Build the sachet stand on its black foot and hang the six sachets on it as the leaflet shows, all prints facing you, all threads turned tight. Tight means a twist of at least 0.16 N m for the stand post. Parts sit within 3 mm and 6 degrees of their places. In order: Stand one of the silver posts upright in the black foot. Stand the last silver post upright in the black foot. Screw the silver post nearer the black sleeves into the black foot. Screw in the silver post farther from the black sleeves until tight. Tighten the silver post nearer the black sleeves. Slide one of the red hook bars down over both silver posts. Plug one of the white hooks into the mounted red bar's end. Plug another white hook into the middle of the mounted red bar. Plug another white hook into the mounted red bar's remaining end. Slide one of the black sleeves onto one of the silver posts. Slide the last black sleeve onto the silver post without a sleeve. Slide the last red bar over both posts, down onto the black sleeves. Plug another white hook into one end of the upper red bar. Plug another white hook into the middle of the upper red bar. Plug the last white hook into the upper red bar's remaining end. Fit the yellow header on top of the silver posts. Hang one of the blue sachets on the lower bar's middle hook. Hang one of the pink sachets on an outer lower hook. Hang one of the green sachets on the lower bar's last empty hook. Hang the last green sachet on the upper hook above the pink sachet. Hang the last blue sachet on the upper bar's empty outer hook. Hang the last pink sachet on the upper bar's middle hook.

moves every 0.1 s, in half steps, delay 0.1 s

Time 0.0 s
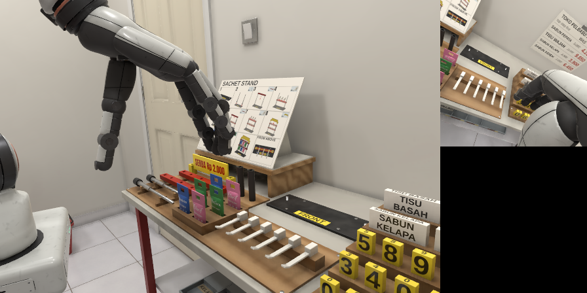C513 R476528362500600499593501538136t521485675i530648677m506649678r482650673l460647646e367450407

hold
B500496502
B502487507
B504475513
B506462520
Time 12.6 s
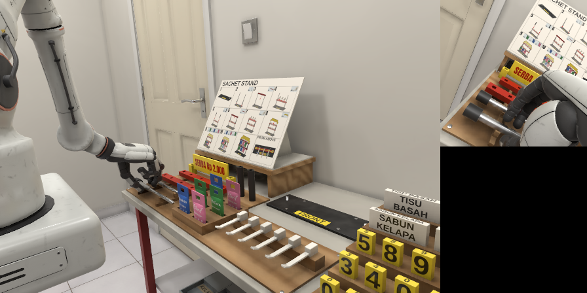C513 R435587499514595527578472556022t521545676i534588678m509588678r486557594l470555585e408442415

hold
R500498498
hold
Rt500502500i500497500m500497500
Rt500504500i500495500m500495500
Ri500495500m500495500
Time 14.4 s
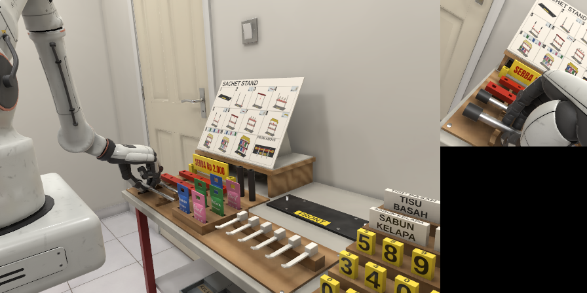C513 R435587499514595528578472556009t522549676i533580677m509580678r486557586l470557578e408443416

R500466496
R502448494r499501497l500501497
R504428490
R507414486r500502498l500501498
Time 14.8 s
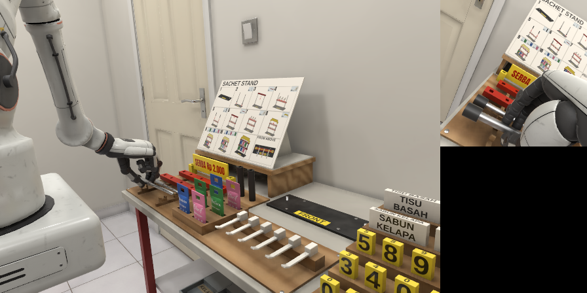C513 R435581499514595528578472556009t522549676i534580678m510580678r486558582l469559574e409438412

R513410483496502498500
R521414479494502496500
R533422473488500492500r500502499
R547436470484502489500
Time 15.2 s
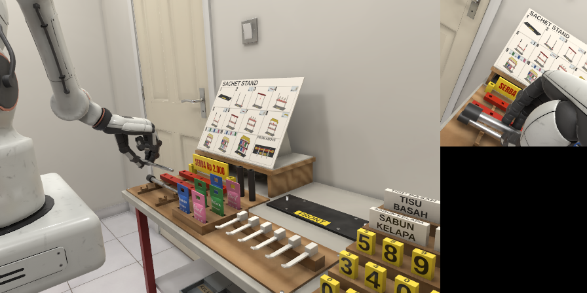C513 R438563495516595526578472556009t522549676i534580678m510580678r486560580l469560572e411426398

R559454468477502487500
R567466465473502483500
R575474463469502481500
R577480463469504481500
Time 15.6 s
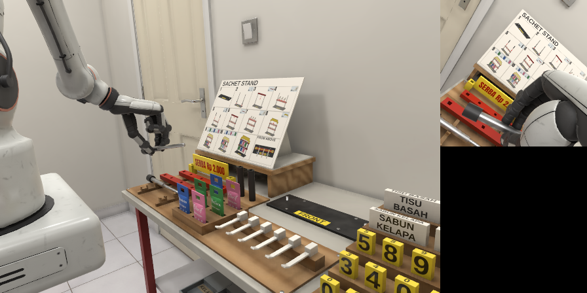C513 R451552488525596511576473560009t522549676i534580678m510580678r486561579l469560572e415421389

R579484463469504481500
R579484461467502479500
R579484461467502479500
R579484461467504479500
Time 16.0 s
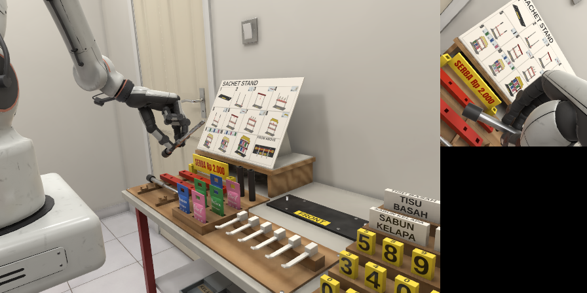C513 R468548478538592488573477564009t522549676i534580678m510580678r486561579l469560572e419421389

R579484461467504479500
R577484461469502481500
R579486461469502479500
R581486459469504479500
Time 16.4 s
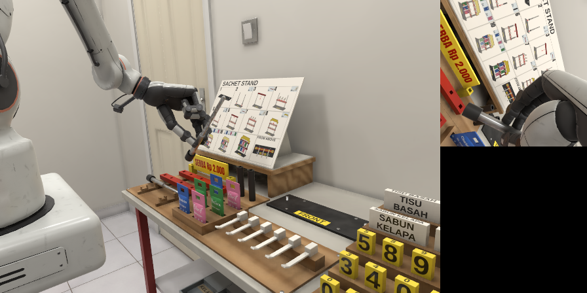C513 R485545469550580467572483567009t522549676i534580678m510580678r486561579l469560572e423423393

R581486459469502479500
R581486459467502479500
R579488459469502479500
R579486461469502479500
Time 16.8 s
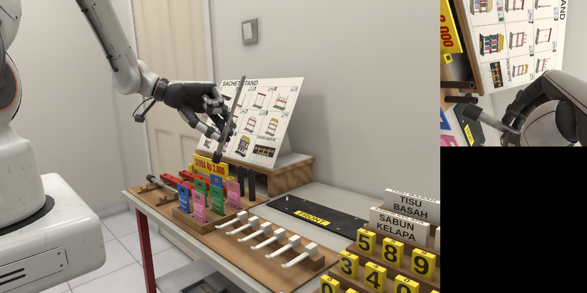C513 R503541460559562448572489569009t522549676i534580678m510580678r486561579l469560572e428426397

R581486459469502477500
R581488459469502479500
R581492459471502481500
R582492457473500481500
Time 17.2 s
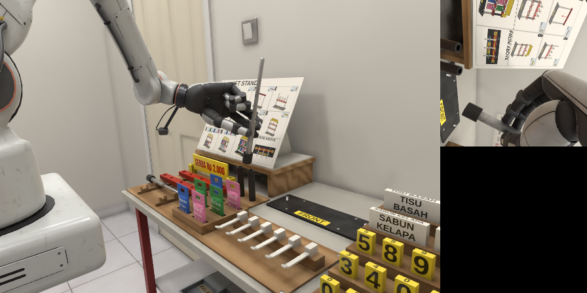C513 R521538450565540435572495569009t522549676i534580678m510580678r486561579l469560572e435432403

R584498453477500485500
R584504453484500489500
R586510451488498490500
R590516447494498494500
